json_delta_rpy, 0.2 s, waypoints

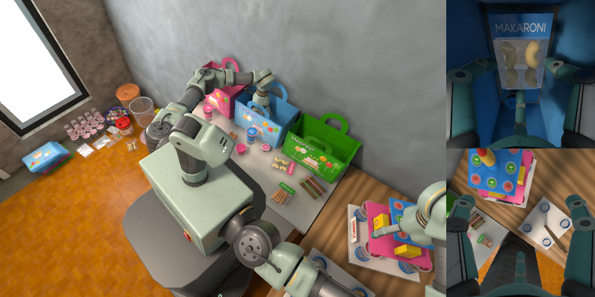R 369 -472 376, 24 -18 -95, -95 -26 -19, 142, tips 0 -82 147, 71 41 147, -71 41 147. L 608 262 85, 0 1 -100, 79 61 0, 74, tips 0 49 146, 41 -23 146, -34 -19 146. Base. Camera -115 -270 1033, 38 43 -82, 75 -67 0

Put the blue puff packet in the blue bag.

{"right": {"position": {"x": 0.0, "y": 0.5, "z": 0.2}, "rotation": {"roll": -0.1, "pitch": -0.1, "yaw": -0.5}}, "left": {"position": {"x": -0.8, "y": 0.0, "z": -36.3}, "rotation": {"roll": 0.1, "pitch": -0.2, "yaw": -0.8}, "grip": 0.42, "thumb": {"thumb_x": 0.0, "thumb_y": -5.7, "thumb_z": -0.8}, "index": {"index_x": -5.4, "index_y": 7.2, "index_z": -1.0}, "middle": {"middle_x": 0.3, "middle_y": 0.2, "middle_z": -0.1}}, "base": {"forward": -0.2, "left": 0.3, "turn_left": 0.0}}
